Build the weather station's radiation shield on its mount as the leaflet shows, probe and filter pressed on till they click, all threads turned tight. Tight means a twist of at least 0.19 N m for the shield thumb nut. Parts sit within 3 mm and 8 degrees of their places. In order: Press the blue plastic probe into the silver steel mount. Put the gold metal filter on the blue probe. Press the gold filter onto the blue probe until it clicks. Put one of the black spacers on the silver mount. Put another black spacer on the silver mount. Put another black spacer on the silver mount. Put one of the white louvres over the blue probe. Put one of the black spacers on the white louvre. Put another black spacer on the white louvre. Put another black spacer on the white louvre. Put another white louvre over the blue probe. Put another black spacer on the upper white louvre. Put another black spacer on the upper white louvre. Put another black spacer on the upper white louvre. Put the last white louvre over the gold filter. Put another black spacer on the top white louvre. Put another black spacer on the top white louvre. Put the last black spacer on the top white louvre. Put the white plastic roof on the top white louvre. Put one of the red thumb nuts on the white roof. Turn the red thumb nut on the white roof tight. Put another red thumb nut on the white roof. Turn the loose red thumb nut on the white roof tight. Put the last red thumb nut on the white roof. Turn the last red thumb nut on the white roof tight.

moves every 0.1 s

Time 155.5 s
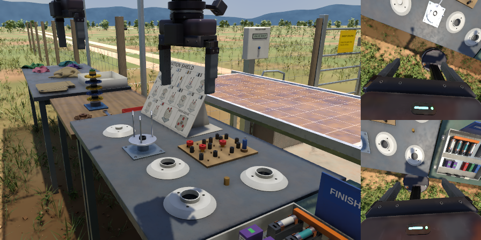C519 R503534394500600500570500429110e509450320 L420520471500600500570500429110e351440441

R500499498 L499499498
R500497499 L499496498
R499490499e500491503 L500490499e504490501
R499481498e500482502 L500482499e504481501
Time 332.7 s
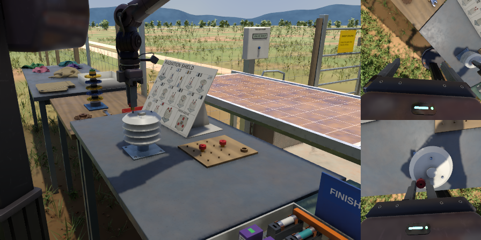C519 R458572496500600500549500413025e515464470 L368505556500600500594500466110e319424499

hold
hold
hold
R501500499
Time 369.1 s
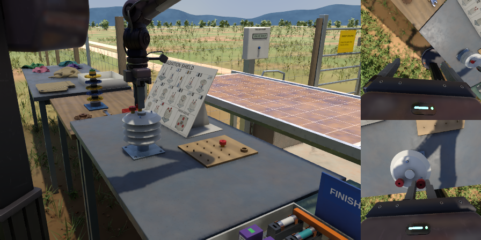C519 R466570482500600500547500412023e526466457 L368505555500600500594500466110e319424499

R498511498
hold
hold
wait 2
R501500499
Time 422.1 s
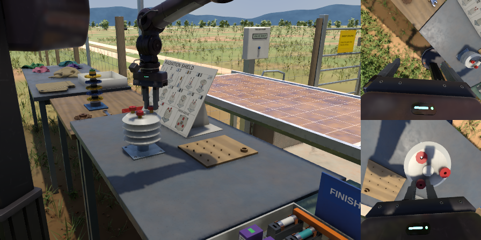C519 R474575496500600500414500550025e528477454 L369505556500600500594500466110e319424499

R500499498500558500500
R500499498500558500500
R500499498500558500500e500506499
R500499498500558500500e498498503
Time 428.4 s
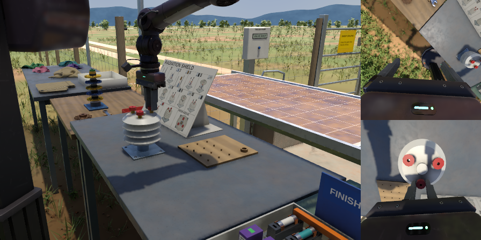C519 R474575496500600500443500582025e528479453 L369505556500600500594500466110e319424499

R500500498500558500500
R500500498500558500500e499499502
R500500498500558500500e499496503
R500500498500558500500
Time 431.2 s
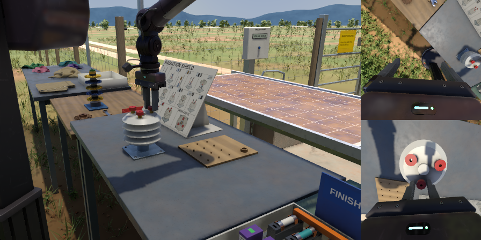C519 R474575496500600500422500563032e526468458 L369505555500600500594500466110e319423499

R501499499500442500500
R500499499501442500500e499498501
R500500499500442500500
R500500499500442500500e500503500
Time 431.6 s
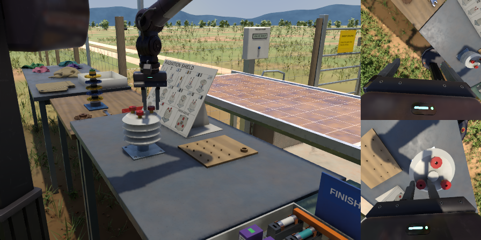C519 R475575496500600500402500479032e525466459 L368505555500600500594500466110e319424499

R500499499500442501500
R500499498500442500500e500498501
R500499499500442500500e500501501
R500501498500442500500
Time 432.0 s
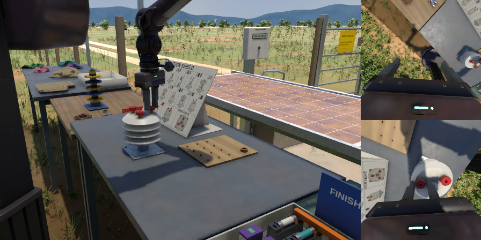C519 R474575496500600500455500411032e525466459 L369505555500600500594500466110e319423499

R500500498500442500500e500502500
R500498500500442500500
R500500499500446500468
R500499499500466500500
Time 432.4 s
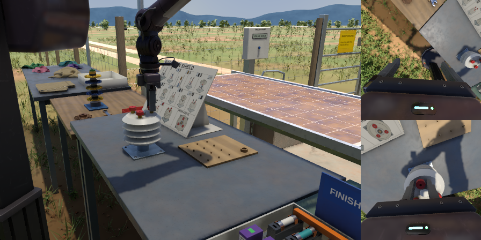C519 R474575496500600500539500408032e524465460 L369505555500600500594500466110e319424499

hold
hold
hold
hold
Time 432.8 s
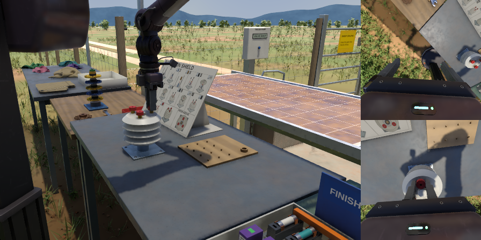C519 R474575496500600500548500412024e524464460 L368505555500600500594500466110e319424499

R501500498
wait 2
R501500498500524500500
R501500498500547500500
R501500498500555500500
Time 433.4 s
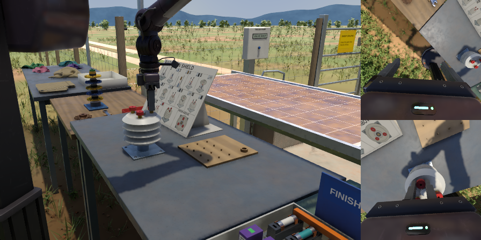C519 R474575496500600500514500401024e525466459 L368505556500600500594500466110e319424499

R501500498500556500500
R501500498500556500500e503510496
R501500498500556500500
R501500498500556500500
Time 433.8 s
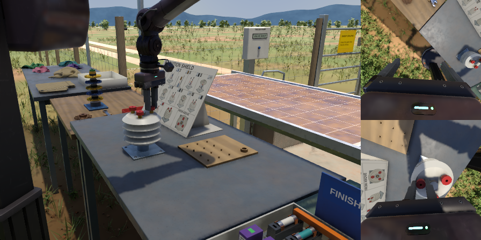C519 R474575496500600500434500425024e527471457 L368505556500600500594500466110e319424499

R501500498500556500500e502507498
R501500498500557500500
R500500497500557500500
R500500497500556500500
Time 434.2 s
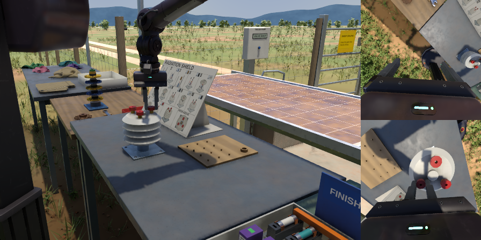C519 R474575496500600500400500501024e528475455 L368505556500600500594500466110e319424499

R500500497500555500500
R500500497499556500500e500505500
R500500498499556500500
R500500498500556500500
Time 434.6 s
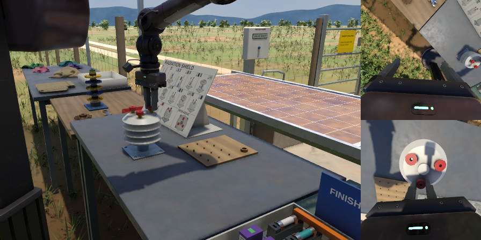C519 R474575496500600500435500576023e528478454 L368505555500600500594500466110e319424499

R500500498500556500500
R500500498500556500500e498503502
R500500498500557500500e499497503
R501500498500557500500
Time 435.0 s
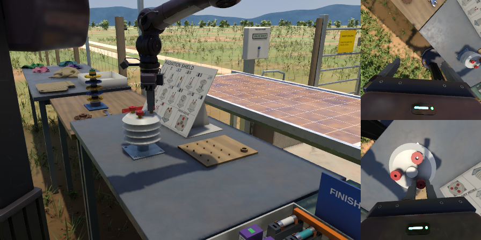C519 R474575496500600500515500599023e528480453 L368505555500600500594500466110e319424499

R501500498500555500500e500505499
R500499499500486500500
hold
hold
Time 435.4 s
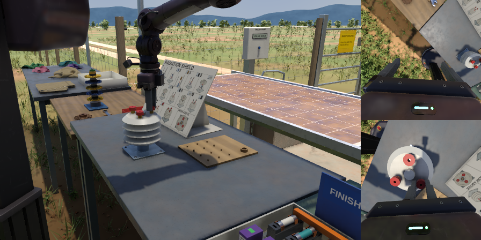C519 R474575496500600500527500596023e528480453 L369505555500600500594500466110e319424499

hold
hold
R500499499500498500510
hold
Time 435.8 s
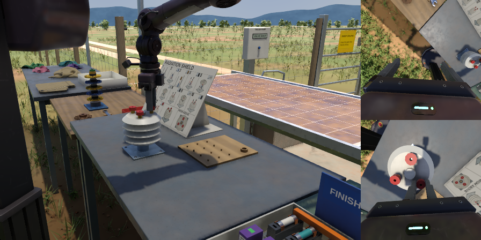C519 R474575496500600500524500597023e528480453 L369505555500600500594500466110e319424499

hold
hold
hold
hold
R500500498
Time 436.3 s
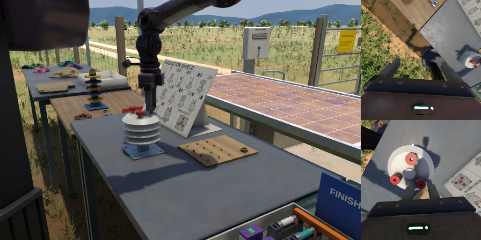C519 R474575496500600500523500597033e528480453 L369505555500600500594500466110e319424499

hold
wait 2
R500491499500501500500
R503481500500503501500e501487499
R514474505500514501500e505477494
